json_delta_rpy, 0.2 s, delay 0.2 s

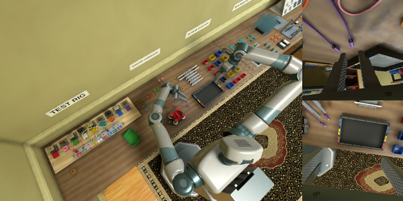R 438 -460 403, 0 0 -100, 0 -100 0, 128. L 529 -280 58, -53 -52 -67, 71 -71 0, 26. Base. Camera 245 324 1353, 32 -24 -92, -59 -81 0

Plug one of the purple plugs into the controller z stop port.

{"left": {"position": {"x": -3.9, "y": -4.3, "z": -14.1}, "rotation": {"roll": 0.0, "pitch": 0.0, "yaw": 0.3}}}
